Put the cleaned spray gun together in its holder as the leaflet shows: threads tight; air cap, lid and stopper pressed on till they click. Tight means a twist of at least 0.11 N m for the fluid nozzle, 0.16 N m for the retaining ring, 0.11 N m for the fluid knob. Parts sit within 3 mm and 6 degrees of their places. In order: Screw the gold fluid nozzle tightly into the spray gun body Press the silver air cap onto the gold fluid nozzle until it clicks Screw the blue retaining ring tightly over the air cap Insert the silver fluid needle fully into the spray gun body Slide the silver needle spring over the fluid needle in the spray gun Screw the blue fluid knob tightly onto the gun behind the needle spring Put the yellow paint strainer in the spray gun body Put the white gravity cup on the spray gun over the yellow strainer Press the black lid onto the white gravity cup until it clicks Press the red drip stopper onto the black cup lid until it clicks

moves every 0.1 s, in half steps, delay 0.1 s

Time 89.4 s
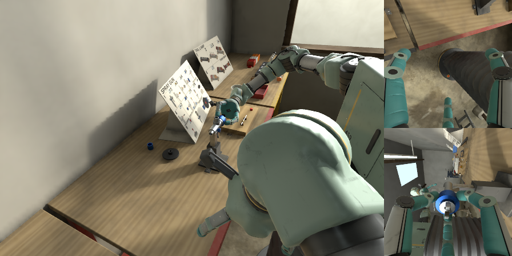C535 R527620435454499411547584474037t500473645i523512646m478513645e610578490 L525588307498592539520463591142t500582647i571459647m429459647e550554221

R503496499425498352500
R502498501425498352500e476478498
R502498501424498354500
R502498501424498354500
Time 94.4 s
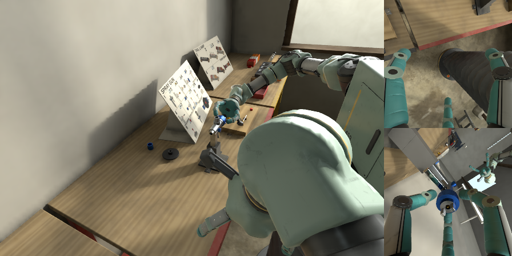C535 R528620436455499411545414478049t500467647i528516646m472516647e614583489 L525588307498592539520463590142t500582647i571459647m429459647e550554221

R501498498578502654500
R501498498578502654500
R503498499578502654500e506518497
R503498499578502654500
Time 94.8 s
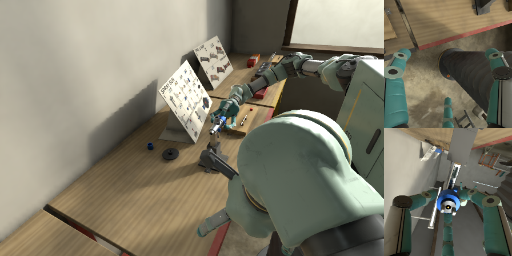C535 R527620436455499411588484456049t500467647i528516646m472516647e615585489 L525588307498592539520463590142t500582647i571459647m429459647e550553221

R503498499578502654500
R501496498578502654500
R501496498578502654500e505518496
R501496498578502654500
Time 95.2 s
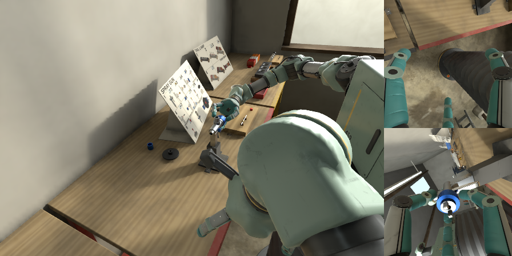C535 R527620436455499411567566466049t500467647i528516646m472516647e616588488 L525588307498592539520463590142t500582647i571459647m429459647e550554221

R504498497578502654500
R504498497578502654500
R504498497573502647500e506520494
R501498498559502618500
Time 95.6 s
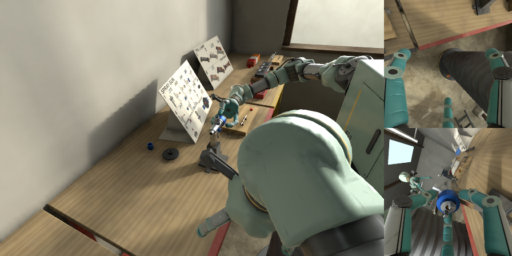C535 R528620436455499411497600501049t500467647i528516646m472516647e618591488 L525588307498592539520463590142t500582647i571459647m429459647e550554221

R501498498544500589500
R500498500533500564500
R501496498528500552500e507526492
R501496498525500549500e513550485
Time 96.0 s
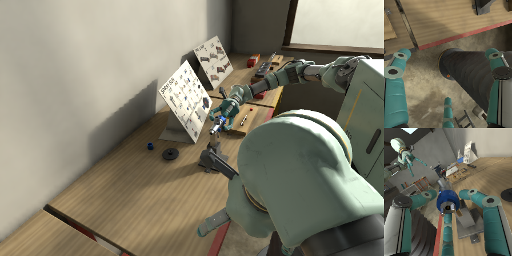C535 R527620436455499410451584523049t500467647i528516646m472516647e619593487 L525588307498592539520463590142t500582647i571459647m429459647e550553221

R504496497524500548500e520576472
R503498499520502539500e519578470
R503498502513502526500
hold
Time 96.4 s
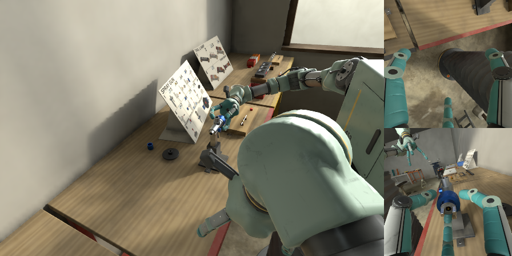C535 R527620435456499410433567532049t500467647i528516646m472516647e621601485 L525588307498592539520463590142t500582647i571459647m429459647e550554221

hold
hold
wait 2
Rt500505500i496498500m504498500
R502498497e497514494
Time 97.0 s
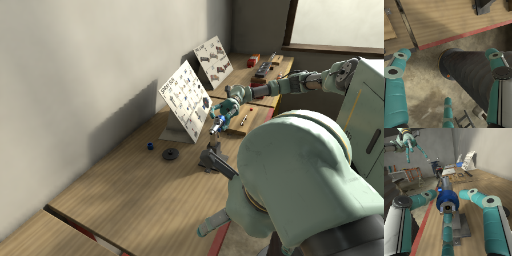C535 R527620436455499411431564534049t500467647i528516646m472516647e622604483 L525588307498592539520463590142t500582647i571459647m429459647e550553221

Rt500505500m504498500e498518492
R501498494t500502499m503498499
R500496496497500494500t500507497i491495497m509494496e498516492
R500496496490500481500t500512495i485491493m515491493e498516492
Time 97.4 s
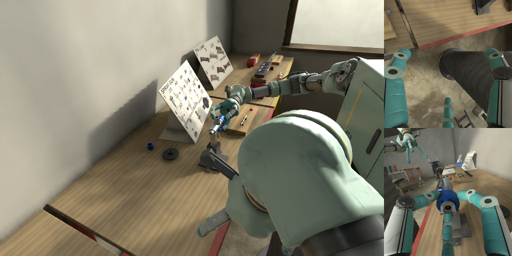C535 R527620435455499411431564534041t500472647i525514646m475514647e623606482 L525588307498592539520463590142t500582647i571459647m429459647e550554221

R501496498473500446500t500512496i485491494m515491494
R501496498453498409500i486492494
R503496499438498378500
R503496499427498360500i486493494m513492494
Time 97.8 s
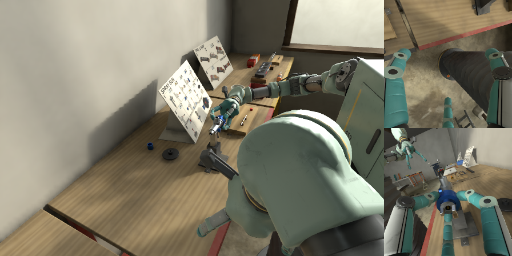C535 R527620435455499411446580527037t500474646i524513646m477514646e623607482 L525588307498592539520463590142t500582647i571459647m429459647e550553221

R503498499425498352500t500510497i487494495m512492495
R503498499422498348500t500509497m511493496
R503498499423498347500t500508497i488494496m510493496
R503498499422498346500i489495496
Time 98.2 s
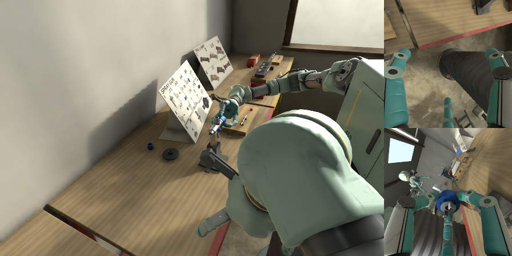C535 R527620435456499410514599492037t500474646i523513646m477514646e621602484 L525588307498592539520463591142t500582647i571459647m429459647e550553221

R501498498422498346500t500507497i490495496m509494496
R501498498422498346500
R501496498422498346500
R501496498423498347500t500508497m510494496
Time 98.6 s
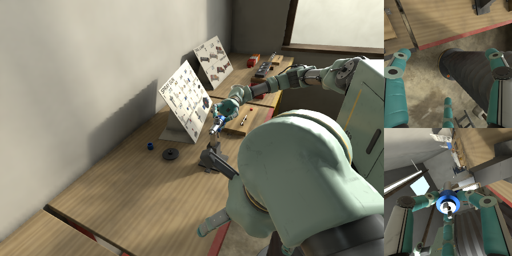C535 R527620435455499411577550461038t500473646i523513646m477513646e620598486 L525588307498592539520463591142t500582647i571459647m429459647e550553221

R504496497423498347500t500509497i488494496m511493496
R504498497423498347500i488494495m511493495
R503498499422498346500e484472507
R503498499422498346500
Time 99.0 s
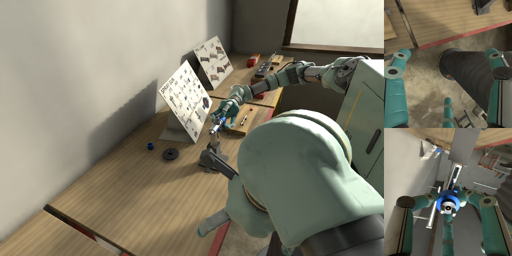C535 R527620435455499411584466458038t500473646i524513646m477513646e619594487 L525588307498592539520463591142t500582647i571459647m429459647e550553221

R503496499422498346500
R501496498422498346500
R502496497422498346500
R501496498422498346500
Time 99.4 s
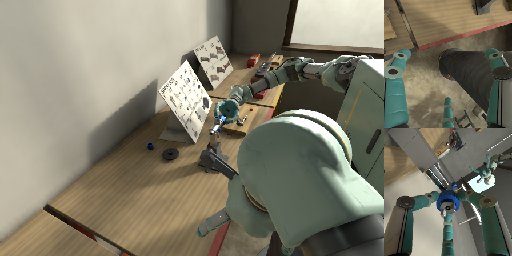C535 R527620435455499411530406486037t500473646i523513646m477513646e617590488 L525588307498592539520463591142t500582647i571459647m429459647e550553221

R503496499421498347500
R503496499421498347500
R503496499421498347500
R501496498422498346500
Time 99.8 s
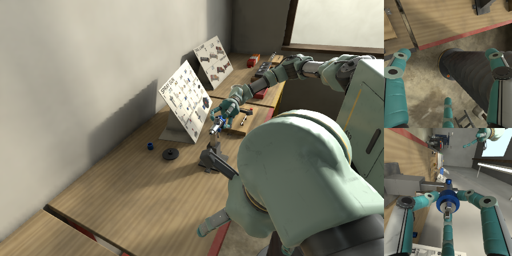C535 R527620435455499411454415524037t500473646i523513646m477513646e616587489 L525588307498592539520463591142t500582647i571459647m429459647e550553221

R501496498422498346500
R501496498422498346500
R503496499422498348500e480476503
R503496499425498352500
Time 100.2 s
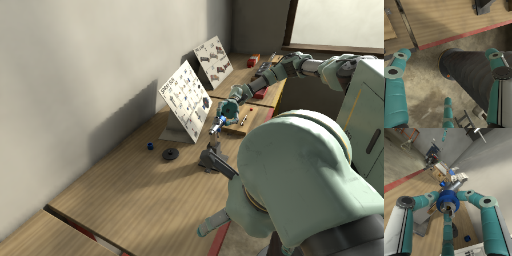C535 R527620435455499411412486544037t500473646i523513646m477513646e614585489 L525588307498592539520463591142t500582647i571459647m429459647e550553221

R503496499436498377500
R503496499452500406500
R503498499465500432500
R503498499474500449500
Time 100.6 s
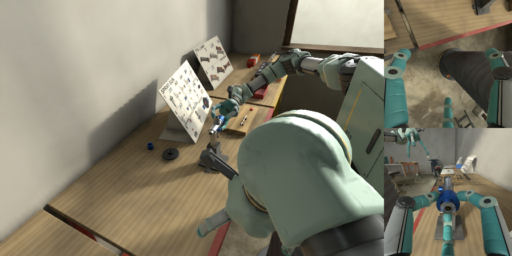C535 R527620435455499411427558536037t500474646i523513646m477513646e612582489 L525588307498592539520463590142t500582647i571459647m429459647e550553221

R504498497477498455500e484486500
R502498497479498456500e468468500
R502496497479498456500e454450500
R500496500483500465500e457452499
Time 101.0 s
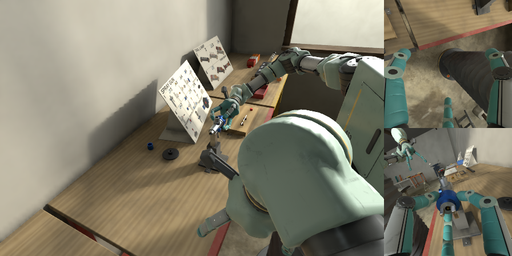C535 R527620435455499410445579527037t500474646i523513646m477513646e611580489 L525588307498592539520463591142t500582647i571459647m429459647e550553221

hold
hold
hold
hold
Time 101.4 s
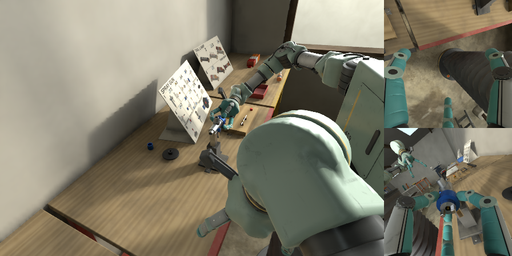C535 R527620435455499411457588520037t500474646i523513646m477513646e606574489 L525588307498592539520463590142t500582647i571459647m429459647e550554221

hold
R503496499i489494496m510494497
R504496500t500504499i495497499m504497499
R503496502t500499500i501500500m499500500
R505498503503500506500t500498500i501501500m499501500
R503498502522500542500t500497500i502501500m498501500
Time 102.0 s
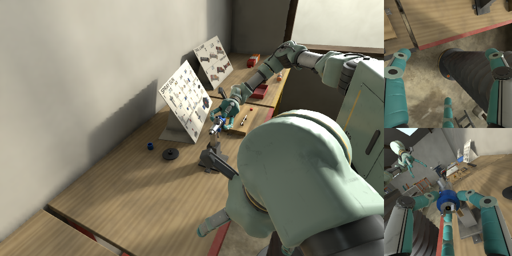C535 R527620435455499411457588520040t500472646i525514646m475514646e606574489 L525588307498592539520463590142t500582647i571459647m429459647e550554221

R504498500542502584500t500497500i502501500m498501500
R503498499561502619500
R503498499571502639500t500498500
R503498499576502646500i502501500m499501500e507518499
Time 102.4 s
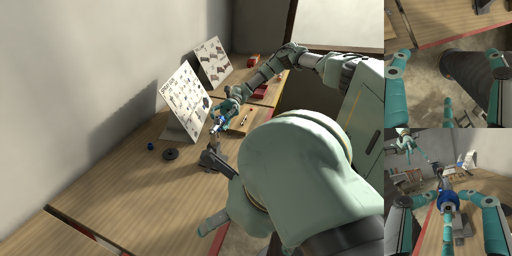C535 R527620435455499411428560535045t500469646i526515646m473515646e608575490 L525588307498592539520463590142t500582647i571459647m429459647e550554221

R503498499577502649500t500498500m499501500
R501496498576502651500m499501500
R501498498576500651500i501501500
R501498498576500651500m499500500
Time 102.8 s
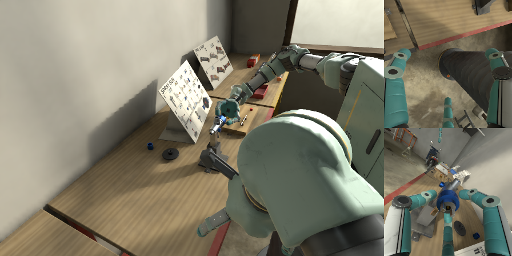C535 R527620435455499411413479544049t500467646i528516646m472516646e610578490 L525588307498592539520463590142t500582647i571459647m429459647e550554221

R503498499578502652500
R503496499578502652500
R503496499576502651500
R503496499576502651500e508514498
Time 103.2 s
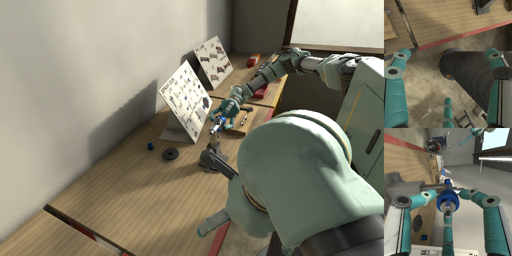C535 R527620435455499411458412522050t500467646i529517646m472516647e612581489 L525588307498592539520463590142t500582647i571459647m429459647e550554221

R501498498576502651500
R501498498576502651500
R501498498576502651500
R503498499576502651500
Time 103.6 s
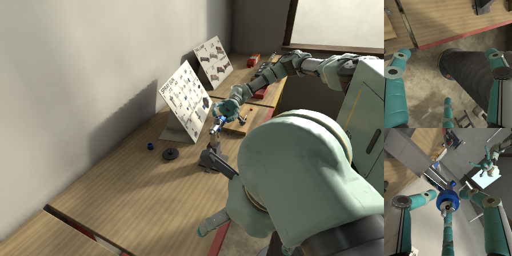C535 R527620435456499410532407485050t500467646i529517646m472516647e614583489 L525588307498592539520463590142t500582647i571459647m429459647e550553221

R503496499578502652500e508514498
R503496499578502652500
R501496498576502651500
R501498498576502651500
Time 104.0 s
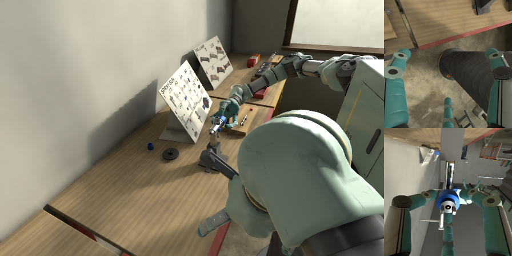C535 R527620436456499410585467458050t500467646i529517646m472516647e615586489 L525588307498592539520463591142t500582647i571459647m429459647e550553221

R501498498576502651500
R503498499576502651500e505520496
R503498499576502651500
R504498497576502651500
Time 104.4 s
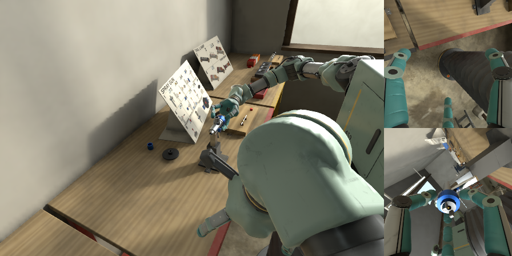C535 R527620436456499410578549461050t500467646i529517646m472516647e617589488 L525588307498592539520463590142t500582647i571459647m429459647e550553221

R502496497576502651500
R502498497576502651500e506520494
R501496498576502651500
R503498499578502652500
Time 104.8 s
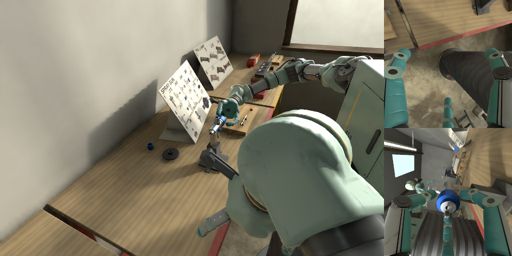C535 R527620435456499410517598491050t500467646i529517646m472516647e618591488 L525588307498592539520463590142t500582647i571459647m429459647e550554221

R503496499573502647500
R503498499562502622500e509538489
R502496497547500595500e512560479
R501496498536500571500e516582468
